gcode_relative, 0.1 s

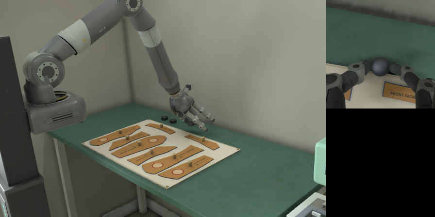R 726 56 60, 48 10 -87, 22 -98 1, 32, tips 0 -30 176, 30 108 170, 0 26 178, -30 102 173. Base. Camera -288 -1217 660, 53 79 -31, 81 -58 -8

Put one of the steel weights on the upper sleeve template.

G91 G1 X-22.5 Y4.3 Z1.1 A0.4 B-1.3 C2.5 S17.3
M100 (index) 0.0 -1.7 0.8
M100 (ring) 0.0 -2.7 0.6
